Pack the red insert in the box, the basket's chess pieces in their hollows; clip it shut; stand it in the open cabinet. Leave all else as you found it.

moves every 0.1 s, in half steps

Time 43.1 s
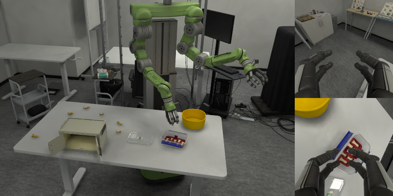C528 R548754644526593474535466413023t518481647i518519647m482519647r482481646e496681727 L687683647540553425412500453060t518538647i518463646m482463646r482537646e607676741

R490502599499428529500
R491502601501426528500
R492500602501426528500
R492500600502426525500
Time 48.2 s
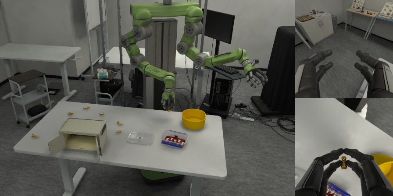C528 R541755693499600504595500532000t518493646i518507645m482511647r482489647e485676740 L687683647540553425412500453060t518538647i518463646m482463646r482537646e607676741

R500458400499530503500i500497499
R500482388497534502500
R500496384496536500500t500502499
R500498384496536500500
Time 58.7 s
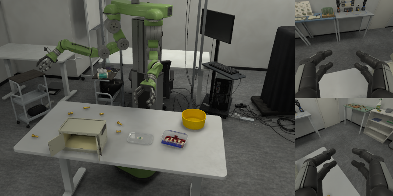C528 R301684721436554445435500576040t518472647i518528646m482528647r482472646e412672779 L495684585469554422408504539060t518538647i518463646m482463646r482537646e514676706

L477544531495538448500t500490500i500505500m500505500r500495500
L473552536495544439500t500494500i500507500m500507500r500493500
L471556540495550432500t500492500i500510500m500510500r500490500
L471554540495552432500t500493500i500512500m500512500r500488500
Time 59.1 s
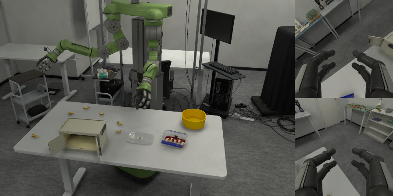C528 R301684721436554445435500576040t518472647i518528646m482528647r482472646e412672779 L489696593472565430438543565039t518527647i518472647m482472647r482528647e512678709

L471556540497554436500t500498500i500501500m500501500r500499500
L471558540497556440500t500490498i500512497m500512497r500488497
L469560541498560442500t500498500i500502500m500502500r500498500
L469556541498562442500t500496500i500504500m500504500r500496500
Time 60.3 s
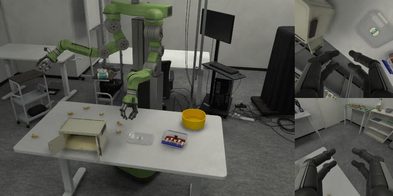C528 R301684721436554445435500576040t518472647i518528646m482528647r482472646e412672779 L470732620487591461590528534023t518520646i518481646m482481646r482519646e508685715

L473558555509576461500
L476558558512578466500
L476558558512578471500
L477558560512578471500
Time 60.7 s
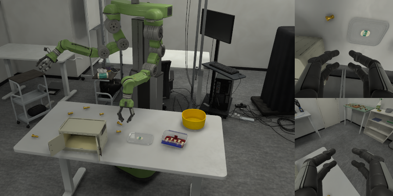C528 R301684721436554445435500576040t518472647i518528646m482528647r482472646e412672779 L465745632491596474598504482023t518520646i518481646m482481646r482519646e507686716

L477558560513578473500
L477556557514578474500
L475558554515580479500
L476558551518580484500
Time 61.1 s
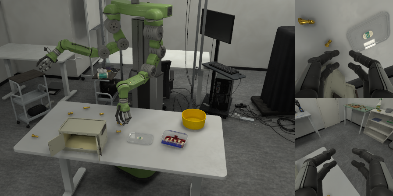C528 R301684721436554445435500576040t518472647i518528646m482528647r482472646e412671779 L459757644498599487573493432023t518520646i518481646m482481646r482519646e504688716

L476558551519582485500
L476556548519580488500
L479548542517568489500
L483536532513552491500
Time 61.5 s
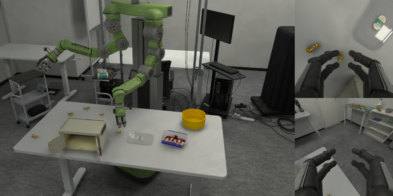C528 R301684721436554445435500576040t518472647i518528646m482528647r482472646e412672779 L455768653504600500529499404023t518520646i518481646m482481646r482519646e500690713

L490520518507530496500
L498506508502512499500
hold
hold
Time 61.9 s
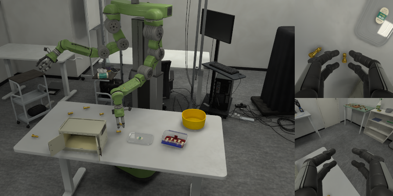C528 R301684721436554445435500576040t518472647i518528646m482528647r482472646e412672779 L454770655505600501520500402023t518520646i518481646m482481646r482519646e499690712

hold
hold
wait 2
L501528497
L500554496500498500500
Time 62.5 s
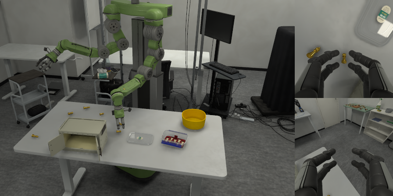C528 R301684721436554445435500576040t518472647i518528646m482528647r482472646e412671779 L454773655505600501520500402023t518520646i518481646m482481646r482519646e499690712

L503558498
L503542498
L503522501
L501506502
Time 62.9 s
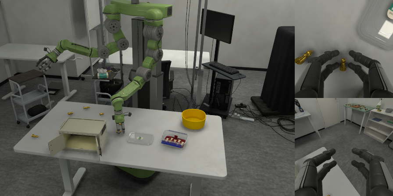C528 R301684721436554445435500576040t518472647i518528646m482528647r482472646e412672779 L454781654505600501521500402023t518520646i518481646m482481646r482519646e497692709

hold
Lt500498500i500502500m500502500r500498500
Lt500495500i500504500m500504500r500496500
hold
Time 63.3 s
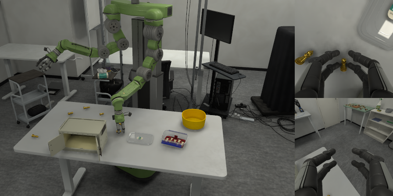C528 R301684721436554445435500576040t518472647i518528646m482528647r482472646e412672779 L454781654505600501521500402018t518517646i518483646m482483646r482517646e497692709

Lt500495500i500504500m500504500r500496500
Lt500496500i500504500m500504500r500496500
Lt500496500i500504500m500504500r500496500
Lt500496500i500504500m500504500r500496500
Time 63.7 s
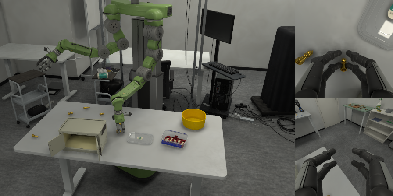C528 R301684721436554445435500576040t518472647i518528646m482528647r482472646e412672779 L454781654505600501521500402008t518511646i518487646m482487646r482513646e497692709

Lt500496500i500504500m500504500r500496500
Lt500496500i500504500m500499500r500501500
Lt500496500i500504500m500499500r500501500
Lt500496500i500504500
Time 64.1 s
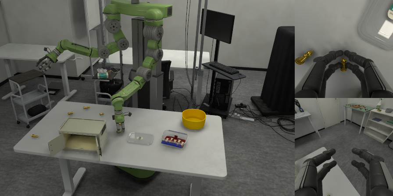C528 R301684721436554445435500576040t518472647i518528646m482528647r482472646e412672779 L454781654505600501521500402000t518507646i518491646m482487647r482513647e497692709

Lt500497500i500504500
Lt500499499i500502499m500503499r500497499
Lt500495497i500508496m500510496r500490496
Lt500498498i500504497m500506498r500494498
Lt500497499i500504498
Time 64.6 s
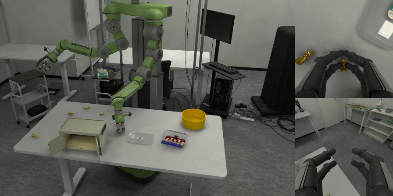C528 R301684721436554445435500576040t518472647i518528646m482528647r482472646e412672779 L454781654505600501521500402000t518506646i518493646m482488646r482511646e497692709

hold
L503496501
L503484501
L504468500
L516444495500496500500
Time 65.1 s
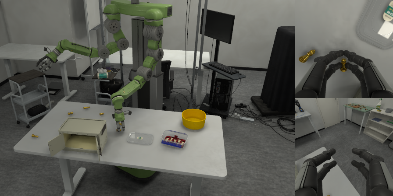C528 R301684721436554445435500576040t518472647i518528646m482528647r482472646e412672779 L454776654505600501521500402000t518506646i518493646m482488646r482512646e498691710

L534422490500492500500
L549410483498486501500
L561406480498484501500
L574414474500482500500
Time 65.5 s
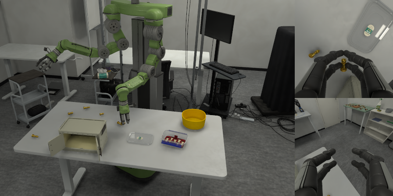C528 R301684721436554445435500576040t518472647i518528646m482528647r482472646e412672779 L464758651504600500530499405000t518505646i518493646m482488646r482512646e503689715

L585428470500478500500
L596454465500474500500t500498499
L606474461500470500500e519500497
L611490462500470500500e518504491
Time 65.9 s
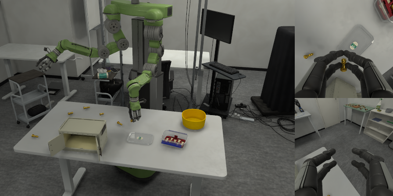C528 R301684721436554445435500576040t518472647i518528646m482528647r482472646e412672779 L484750643503600501548499412000t518506646i518493646m482488646r482512646e508686716

L613496461500470500500e516504488
L613500461500470500500i500503499
L613500461498468501500
L613498461497470499500
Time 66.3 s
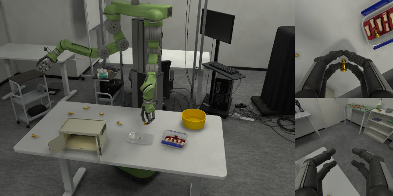C528 R301684721436554445435500576040t518472647i518528646m482528647r482472646e411672779 L506750635501600501565500424000t518506646i518493646m482488646r482512646e512687712

L614500463497470499500
L614500463499470498500
L611502462500470500500
L610508461498470501500
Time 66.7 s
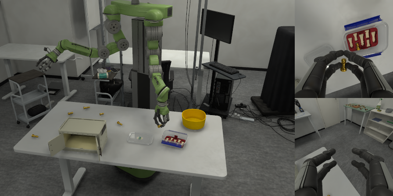C528 R301684721436554445435500576040t518472647i518528646m482528647r482472646e411672779 L529750628500600501580501439000t518506646i518493646m482488646r482512646e517686704

L608518462497468499500
L603534465497472499500
L596548468497474499500
L580552473499480498500i500504499
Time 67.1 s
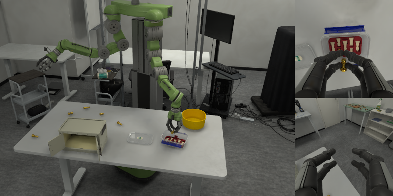C528 R301684721436554445435500576040t518472647i518528646m482528647r482472646e411672779 L549758621499600501590501456000t518506646i518493646m482488646r482512646e525684694

L561544480499484498500
L534526490
L513508499497496499500i500504498
Lt500497499
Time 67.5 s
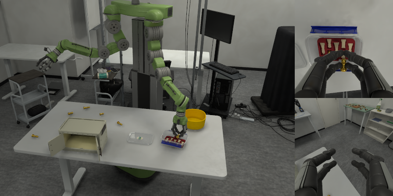C528 R302684720436554445435500576040t518472647i518528646m482528647r482472646e411672779 L556763618499600501592501461000t518506646i518493646m482488646r482512646e529683689

hold
L498500501499500498500
L498500501t500498499
hold
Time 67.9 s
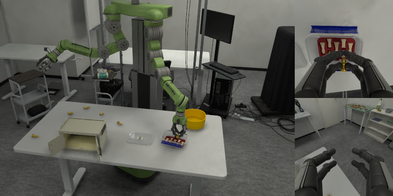C528 R301684721436554445435500576040t518472647i518528646m482528647r482472646e411672779 L555763618500600500592500461000t518506646i518493646m482488646r482512646e529684689

hold
Re500490500 L500514504e501490494
L500530504e504492491
L500546504500498500500
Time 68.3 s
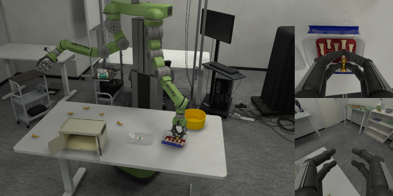C528 R301684721436554445435500576040t518472647i518528646m482528647r482472646e412671779 L555767619500600500592500461000t518506646i518493646m482488646r482512646e529682688

L502552503
L501546502
L501536502
L498522501
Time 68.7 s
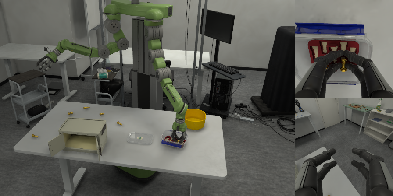C528 R301684721436554445435500576040t518472647i518528646m482528647r482472646e412671779 L555777619500600501592501462000t518506646i518493646m482488646r482512646e530683685

L498512501
L497504499
Li500503499
Lt500501499i500500499m500502499r500498499
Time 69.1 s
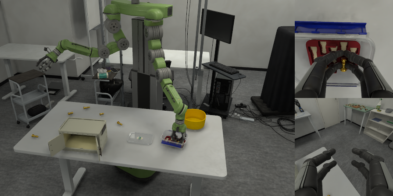C528 R301684721436554445435500576040t518472647i518528646m482528647r482472646e412671779 L555778618500600500592500462000t518506646i518493646m482488646r482511646e531683684

Lt500507500i500495500m500499500r500502500
Lt500510500i500491500m500496500r500504500
L501500502t500509501m500496501r500505501
Li500495501m500495501
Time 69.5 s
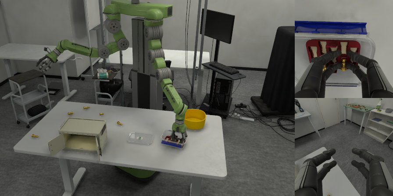C528 R301684721436554445435500576040t518472647i518528646m482528647r482472646e412671779 L555778618500600500592500462014t518515646i518485646m482486646r482514646e531683684

Lt500503501m500496501r500504501
hold
hold
L499486503
L498468504t500499499i500499500
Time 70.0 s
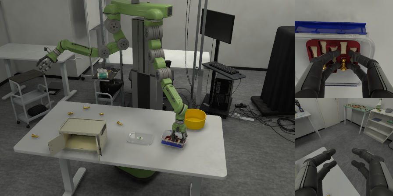C528 R301684721436554445435500576040t518472647i518528646m482528647r482472646e412671779 L555777618500600500592500462017t518517647i518484647m482484647r482516647e530683685

L495440503t500499500m500499500r500500501
L488422510t500501500i500498500r500501500
L462426529500504500500
L432442550500508500500t500503500i500497500m500499500r500501499
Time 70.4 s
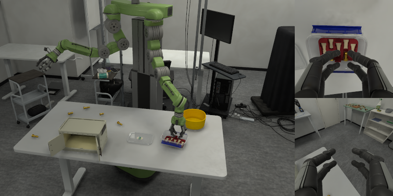C528 R302684721436554445435500576040t518472647i518528646m482528647r482472646e412671779 L552764620500600499592500461018t518517647i518483647m482482647r482518647e527684692

L411458561503510501500i500498500
L404464559503512501500m500498500r500501500
L400474552503512501500i500499500m500499500r500501500e463508561
L395482543503512501500e468508551
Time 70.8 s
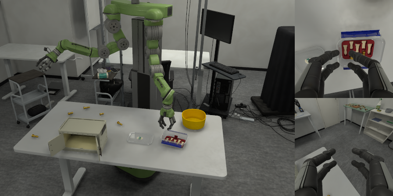C528 R301684721436554445435500576040t518472647i518528646m482528647r482472646e412671779 L535757631501600500589499455022t518519647i518481647m482481647r482519646e518686707

L390492532503512501500
L389496526503512501500
L389500526503512501500
L388500529501512502500
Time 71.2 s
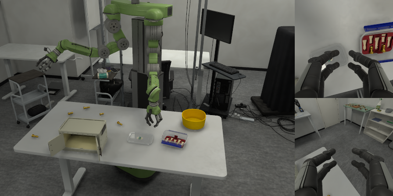C528 R301684721436554445435500576040t518472647i518528646m482528647r482472646e412671779 L510755638502600501585498447023t518519647i518481647m482481647r482519647e513686714

L388500533501510502500
L390500539501510502500
L393500547501510502500
L395500551501508502500
